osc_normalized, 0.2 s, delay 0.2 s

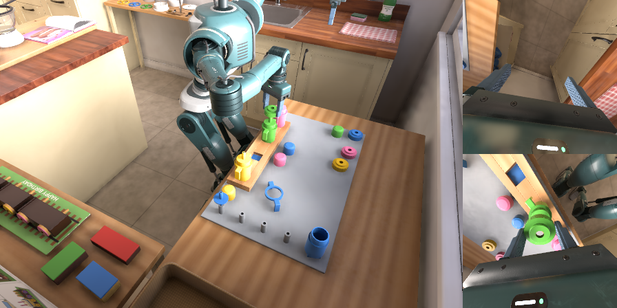R 295 -202 177, 0 0 -100, -85 52 0, 57. L 430 416 341, 0 0 -100, 0 100 0, 110. Base. Camera 441 -1120 791, -23 70 -68, 95 32 0

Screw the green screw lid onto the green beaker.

[-0.002, 0.000, -0.031, 0.000, 0.000, 0.000, 0.09, 0.000, 0.000, 0.000, 0.000, 0.000, 0.000, -1.00, 0.000, 0.000, 0.000]
